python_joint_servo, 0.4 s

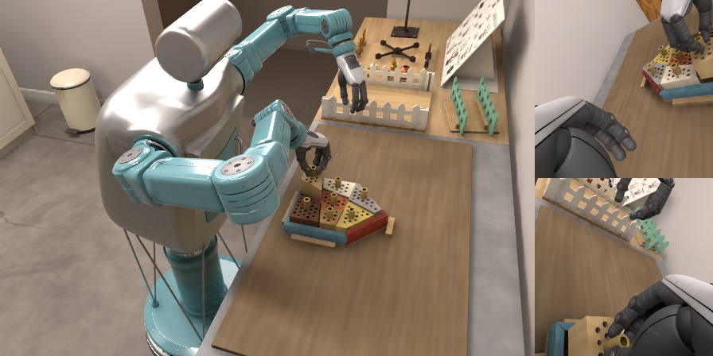R joints 124 22 -96 130 69 -61 67, 397 38 127, 2 0 -100, 63 77 1, 8, tips 15 34 124, 24 58 125, 6 57 126. L joints 128 84 -91 128 103 -68 3, 440 282 180, 0 0 -100, -73 68 0, 32, tips 15 -23 124, 24 -70 125, 7 -70 125. Torso joints 175. Base. Camera 637 -829 845, -30 71 -63, 94 33 -7
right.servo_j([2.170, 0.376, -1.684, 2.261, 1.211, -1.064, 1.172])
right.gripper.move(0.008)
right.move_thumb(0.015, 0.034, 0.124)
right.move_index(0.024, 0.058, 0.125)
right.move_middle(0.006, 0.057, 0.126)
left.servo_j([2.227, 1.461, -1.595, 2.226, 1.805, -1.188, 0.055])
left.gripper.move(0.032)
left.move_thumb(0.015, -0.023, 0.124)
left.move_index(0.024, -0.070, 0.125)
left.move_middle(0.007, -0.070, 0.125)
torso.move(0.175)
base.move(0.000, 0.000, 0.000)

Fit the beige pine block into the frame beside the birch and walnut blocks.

right.servo_j([2.156, 0.377, -1.721, 2.270, 1.163, -1.046, 1.192])
right.gripper.move(0.000)
right.move_thumb(0.013, 0.042, 0.122)
right.move_index(0.023, 0.055, 0.124)
right.move_middle(0.006, 0.051, 0.123)
left.servo_j([2.228, 1.461, -1.594, 2.226, 1.806, -1.190, 0.056])
left.move_thumb(0.015, -0.023, 0.125)
